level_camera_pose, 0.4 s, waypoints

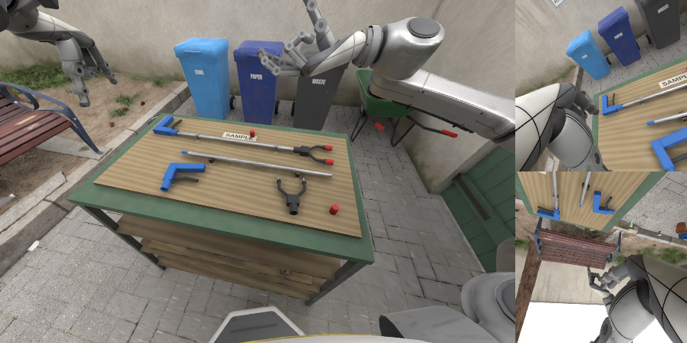R 53 70 458, -76 -51 40, -64 72 -29, 104, tips 9 -10 133, 26 112 135, 7 113 135, -11 43 72. L -362 177 431, 0 100 0, 12 0 -99, 73, tips 9 10 133, 17 -111 135, 7 -47 81, -11 -43 72. Base. Camera 1376, 0 73 69, 100 0 0
R513517365424449540436572471104t500500500i500500500m500500500r500500500 L410544358500600500512500401073t500500500i500500500m500500500r500500500 B500500500

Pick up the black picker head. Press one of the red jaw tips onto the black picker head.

R521520385459495591410487459104r499500500 Li500498500
